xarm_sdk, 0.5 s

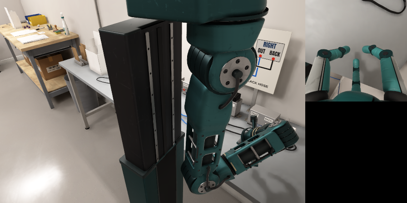R 150 276 931, 2 36 -93, 99 -12 -2, 36, tips 0 -26 152, 23 13 153, -22 13 153. Base. Camera 229 -373 1575, -56 62 -55, 77 63 -7
arm.set_servo_cartesian([149.8, 276.4, 931.1, -178.7, -21.0, 82.6])
arm.set_gripper_position(207)
arm.move_thumb(0.0, -26.5, 152.3)
arm.move_index(23.0, 13.3, 152.7)
arm.move_middle(-22.3, 12.9, 152.8)
base.move(0.0, 0.0, 0.0)

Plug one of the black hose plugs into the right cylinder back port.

arm.set_servo_cartesian([73.1, 359.8, 948.3, -176.6, -20.8, 98.8])
arm.move_thumb(0.0, -26.3, 152.7)
arm.move_index(23.0, 13.4, 152.7)
arm.move_middle(-22.5, 12.7, 152.8)
base.move(0.2, 0.0, 0.0)
